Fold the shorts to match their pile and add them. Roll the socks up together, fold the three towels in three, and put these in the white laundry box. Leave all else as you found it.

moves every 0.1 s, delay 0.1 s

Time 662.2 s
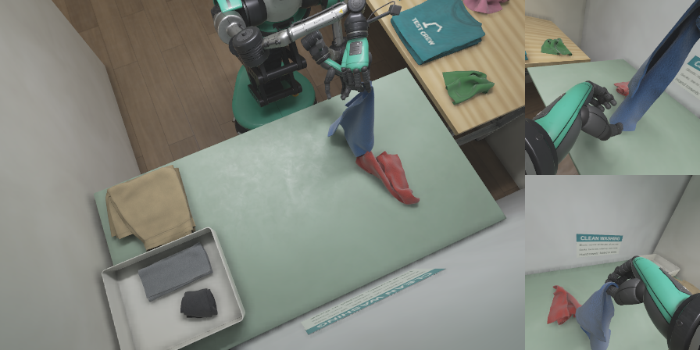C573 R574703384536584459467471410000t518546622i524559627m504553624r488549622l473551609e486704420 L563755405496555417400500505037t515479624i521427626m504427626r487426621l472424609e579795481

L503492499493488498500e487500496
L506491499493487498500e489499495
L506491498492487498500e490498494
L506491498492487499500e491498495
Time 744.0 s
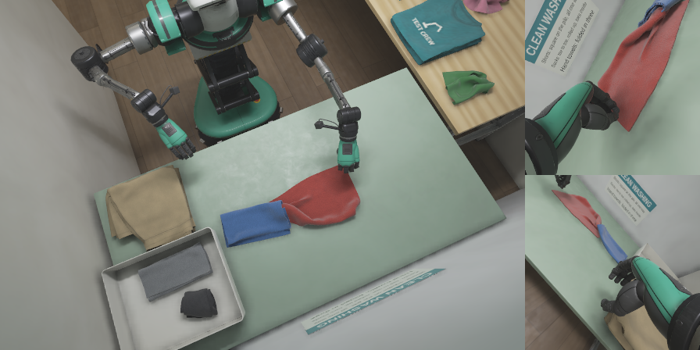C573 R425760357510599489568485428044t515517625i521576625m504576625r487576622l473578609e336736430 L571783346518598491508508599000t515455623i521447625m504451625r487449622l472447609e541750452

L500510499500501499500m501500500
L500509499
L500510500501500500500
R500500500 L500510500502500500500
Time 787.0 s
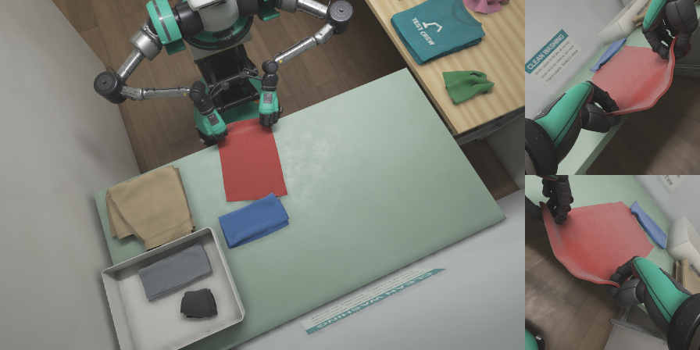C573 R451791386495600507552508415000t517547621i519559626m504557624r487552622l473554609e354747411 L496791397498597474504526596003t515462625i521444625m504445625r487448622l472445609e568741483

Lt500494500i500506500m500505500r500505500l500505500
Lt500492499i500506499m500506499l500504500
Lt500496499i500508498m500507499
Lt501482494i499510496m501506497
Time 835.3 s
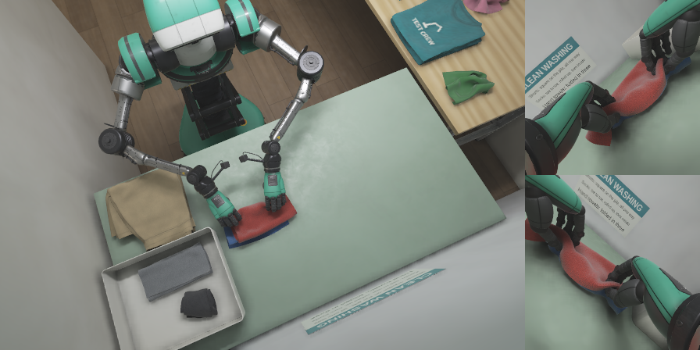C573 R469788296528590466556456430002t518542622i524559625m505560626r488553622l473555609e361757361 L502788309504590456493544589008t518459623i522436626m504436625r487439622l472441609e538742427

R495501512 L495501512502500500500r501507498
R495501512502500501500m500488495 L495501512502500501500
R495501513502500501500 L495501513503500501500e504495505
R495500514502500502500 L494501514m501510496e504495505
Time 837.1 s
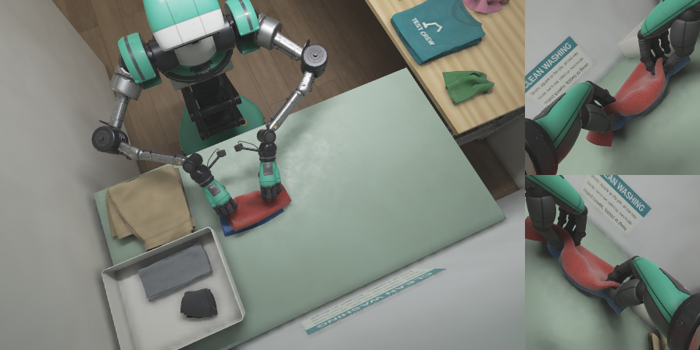C573 R465784306525592469558460428002t518542622i524559625m504559626r488553622l473555609e356756362 L498784319503592461493540592008t518459623i522437626m504437625r487441622l473441609e541739432

R502486495r500499500 L502486494r501506498
R502487494e504491497 L502486494
R503488493 L502487493
R503487492 L502487493
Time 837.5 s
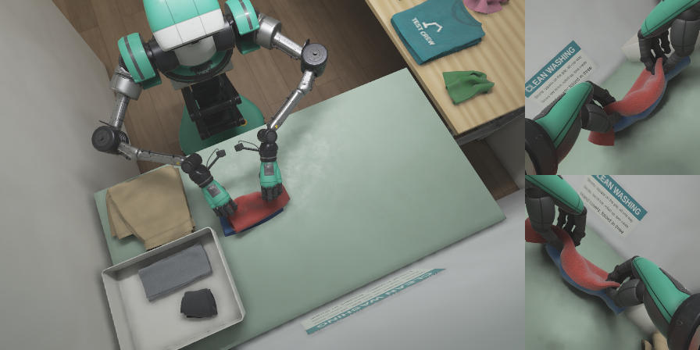C573 R465778304525591469557460429002t518542622i524559625m504559626r488552622l473555609e357753361 L499778317503592460493540591007t518459623i522437626m504437625r487442622l473441609e541737431

R503488492501500501500 L503489492
R502487491 L503488491501500500500
R502487491 L503487491e495489494
R503487492 L502486492
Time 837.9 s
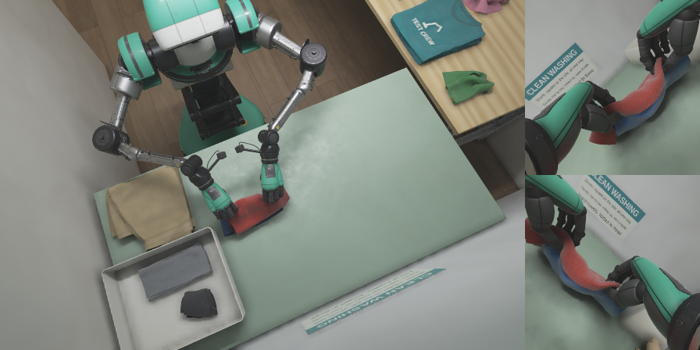C573 R467773300525592470558461428002t518542622i524559625m504559626r488552622l473555609e359750360 L500773313503592460493540592007t518459623i522437626m504437625r487442622l473441609e539734429

R503485493 L503486493
R502485492500500501500 L503485492501499500500
R502483492 L502483492
R501482492501500501500 L501482492501500500500
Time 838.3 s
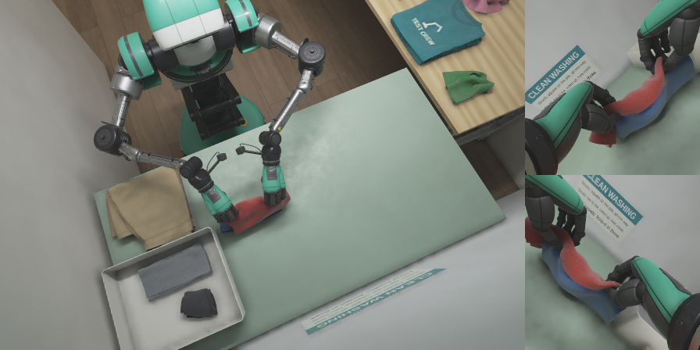C573 R468768297524592470558461428002t518542622i524559625m504559626r488552622l473555609e362748359 L501768310503592461493539592008t518460623i522437626m504437625r487442622l473441609e537731427

R501481492 L502482492
R501480492 L501481492501500500500
R501486495 L501486495
L500493498
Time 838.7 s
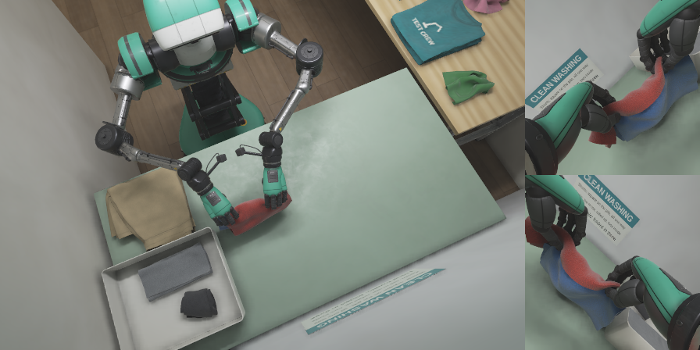C573 R469760294524593471558462428002t518542622i524559625m504559626r488552622l473555609e365745357 L502761306503593463493537592008t518460623i522437626m504437625r487442622l473441609e535727425

R500499500
hold
hold
hold
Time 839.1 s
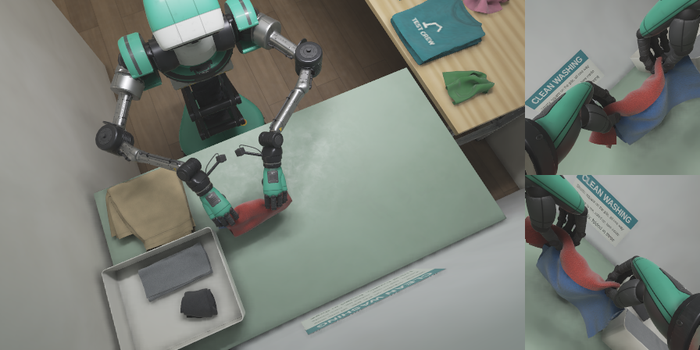C573 R469759293523593471558462428002t518542622i524559625m504559626r488552622l473555609e366744357 L502759306503593463492537593008t518460623i522437626m504437625r487442622l473441609e534727424

hold
hold
hold
hold
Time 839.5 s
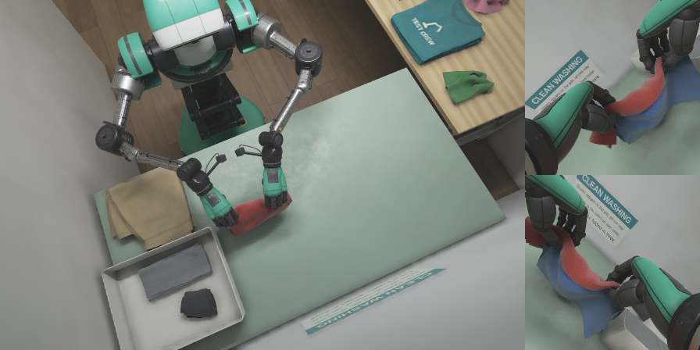C573 R469759293524593471558462428002t518542622i524559625m504559626r488552622l473555609e366744357 L502759306503593463492537593008t518460623i522437626m504437625r487442622l473441609e534727424

hold
hold
hold
hold
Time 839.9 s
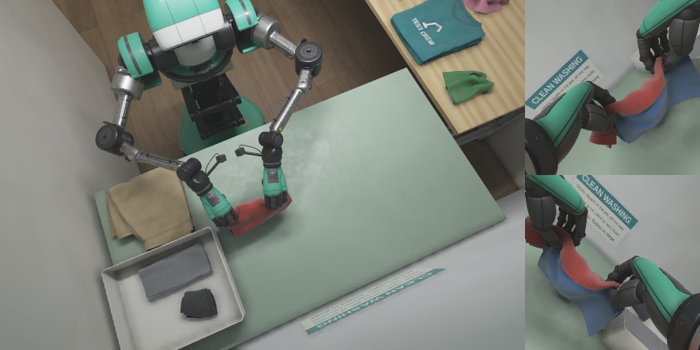C573 R469759293524593471558462428002t518542622i524559625m504559626r488552622l473555609e366744357 L502759306503593463492537593008t518460623i522437626m504437625r487442622l473441609e534727424

hold
hold
hold
hold
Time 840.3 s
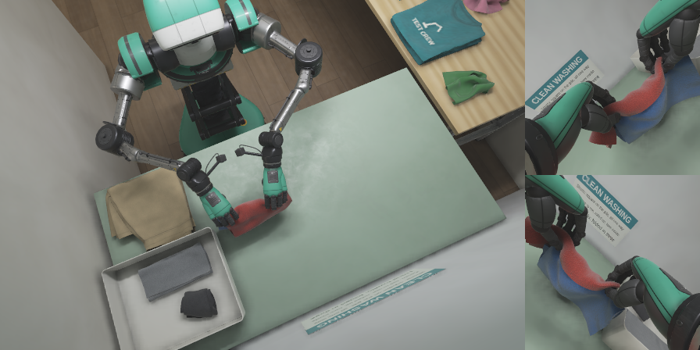C573 R469759293524593471558462428002t518542622i524559625m504559626r488552622l473555609e366744357 L502759306503593463492537593008t518460623i522437626m504437625r487442622l473441609e534727424

hold
hold
hold
hold
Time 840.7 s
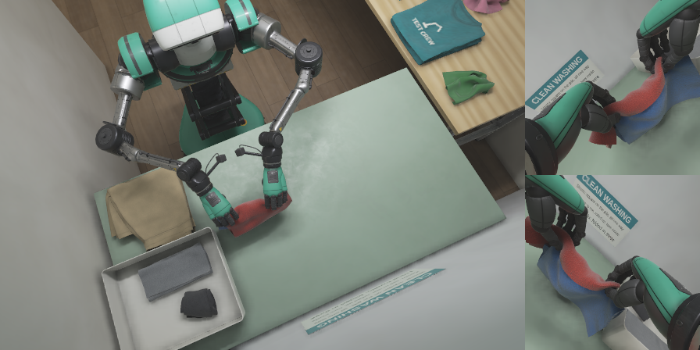C573 R469759293524593471558462428002t518542622i524559625m504559626r488552622l473555609e366744357 L502759306503593463492537593008t518460623i522437626m504437625r487442622l473441609e534727424

hold
hold
hold
hold
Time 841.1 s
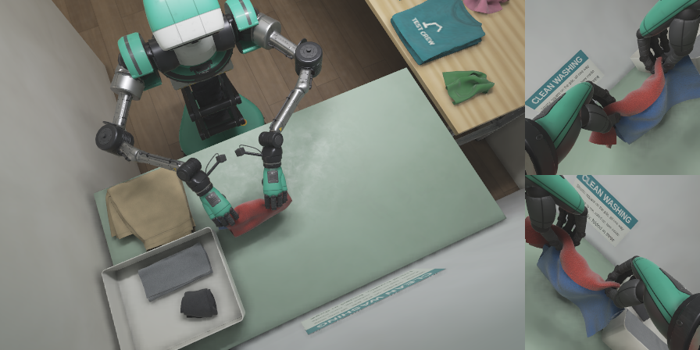C573 R469759293523593471558462428002t518542622i524559625m504559626r488552622l473555609e366744357 L502759306503593463492537593008t518460623i522437626m504437625r487442622l473441609e534727424

hold
hold
hold
hold
R500488499501500501500 L501489499501500500500
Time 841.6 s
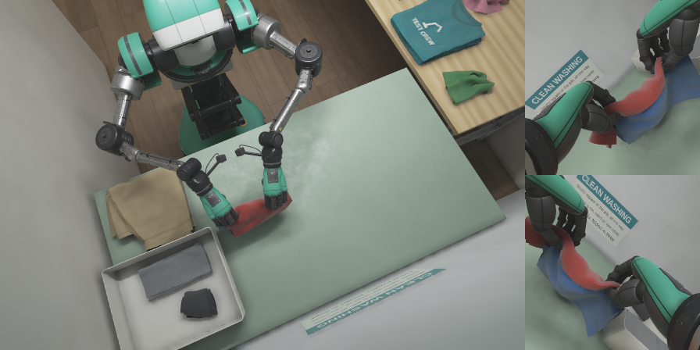C573 R469759293524593471558462428002t518542622i524559625m504559626r488552622l473555609e366744357 L502759306503593463492537593008t518460623i522437626m504437625r487442622l473441609e534727424

R500478498502499502500e506485497 L501478497502501500500
R500471498502499502500 L501472496503501500500e493485497
R499474497502499502500 L500474497503501500500e492485496
R498473496502499501500l500499500 L499473497502501500500
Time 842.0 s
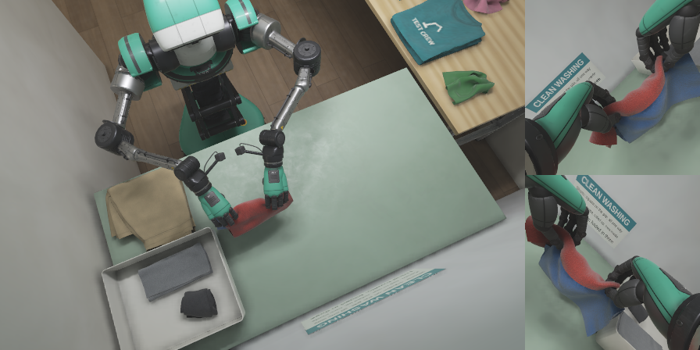C573 R469751292522594473560466428002t518542622i524559625m504559626r488552622l473555609e368740356 L502751305502594466493534594008t518460623i522437626m504437625r487442622l473441609e533724423

R497475495503499502500 L499475498503501500500
R497474494502497502500 L498475497503500500500
R496474493502495502500 L496474497503498500500
R493474491502495502500 L492473496502497500500t501470484i498521492
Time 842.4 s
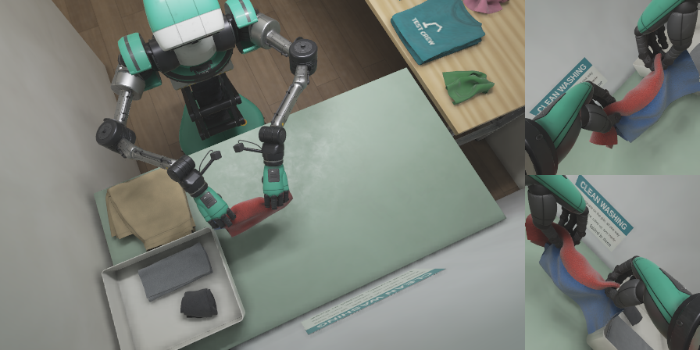C573 R468741290520595477563470429002t518542623i524558625m504559626r488552622l473554609e372734356 L501741304502595470494530595007t518460623i522437626m504437625r487442622l473441609e529719421

R490474489502495502500 L490475495502498500500
R489479489501494502500 L488480494503498500500
R488484488501494502500 L488485494503497500500
R488490488502494501500 L486491494502497500500m500510496l500501500
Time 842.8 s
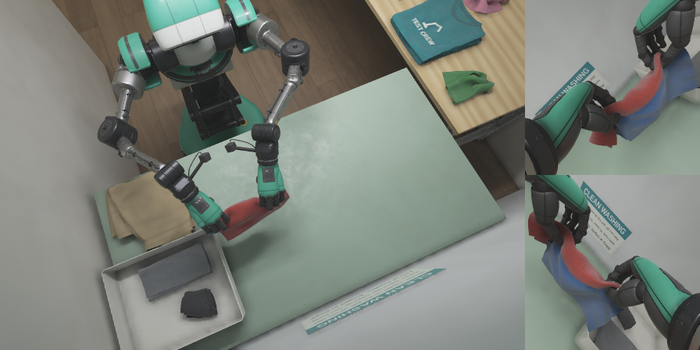C573 R464732286519596481569473433002t518542623i524558625m504559626r488552622l473554609e376729356 L498732302502596473491527596007t518460623i522437626m504437625r487442622l473441609e522715416

R486494487502494500500 L485494494501497500500
R484497487501494500500 L482497493501497501500
R482497486501494501500 L480498493501496501500e480493491
R481497485502494501500t501529485 L478498493501496501500r501505498
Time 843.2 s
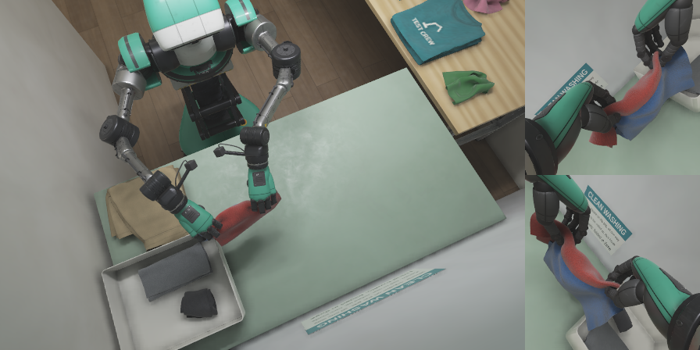C573 R458730280520597486575475439002t518542623i524558625m504559626r488552622l473554609e378727356 L490730299502597476486524596007t518460623i522437626m504438625r487443622l473442609e514713412

R480497484502495500500 L476498492501496501500
R478498483502495500500 L474499492501496502500
R478498484501495501500i495481492 L474500492501497502500t502469484
R486498490501496501500 L483499495
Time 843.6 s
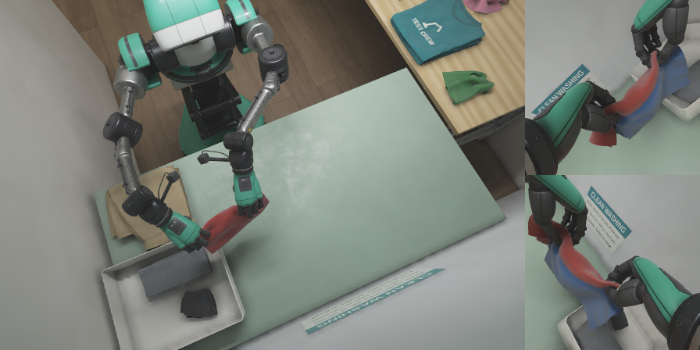C573 R451729275521597490580477444002t519542623i524559625m504559626r488552622l473554609e382723357 L482729296501597477481523596007t518460623i522437626m504438625r488443622l473442609e504711408

Ri497480492 L494499499500499500500
Ri501479492
R500500501m501489495
hold
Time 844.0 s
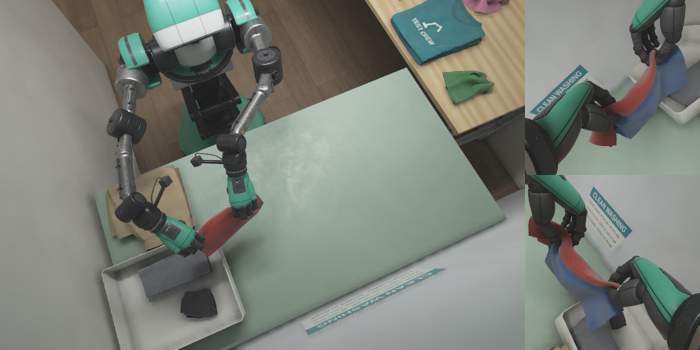C573 R448729272520598492582478447002t517542623i521559626m504558626r488552622l473554609e387719358 L478730295501597478479522595007t518460623i522437626m504438625r488443622l473442609e499711406

Rt502530484 L499499500
Rr500499500
hold
hold
